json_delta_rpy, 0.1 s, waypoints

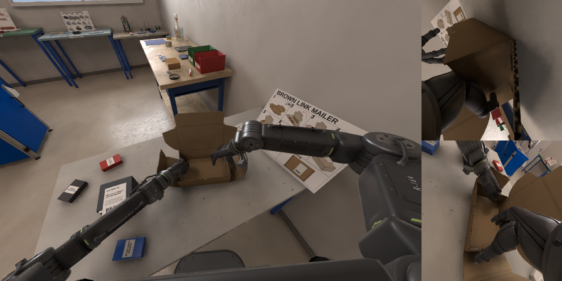R 437 -82 122, -8 -12 -99, 47 87 -15, 76, tips 12 -4 105, 18 84 106, 3 86 105, -10 85 102, -23 84 88. L 516 108 47, 92 9 -38, -10 100 1, 0, tips 15 -32 90, 16 -43 90, 6 -38 53, -9 -36 47, -18 -35 43. Base. Camera 131 -6 609, 67 -5 -74, -7 -100 0

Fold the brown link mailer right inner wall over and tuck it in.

{"right": {"position": {"x": 28.9, "y": -55.0, "z": 35.4}, "rotation": {"roll": 10.9, "pitch": -7.8, "yaw": 10.6}, "grip": 0.96, "thumb": {"thumb_x": -0.2, "thumb_y": 0.3, "thumb_z": -0.1}, "index": {"index_x": 0.0, "index_y": -0.5, "index_z": 0.2}, "middle": {"middle_x": 0.0, "middle_y": -1.4, "middle_z": -0.2}, "ring": {"ring_x": 0.0, "ring_y": -2.6, "ring_z": 0.0}, "little": {"little_x": 0.0, "little_y": -1.0, "little_z": 1.0}}, "left": {"position": {"x": -1.5, "y": 0.0, "z": -3.7}, "rotation": {"roll": -0.3, "pitch": -2.2, "yaw": -0.3}, "thumb": {"thumb_x": 4.1, "thumb_y": -22.8, "thumb_z": -18.3}, "index": {"index_x": 4.1, "index_y": 18.4, "index_z": -16.4}, "ring": {"ring_x": 0.3, "ring_y": 0.2, "ring_z": 0.0}, "little": {"little_x": 0.4, "little_y": 0.0, "little_z": 0.0}}}
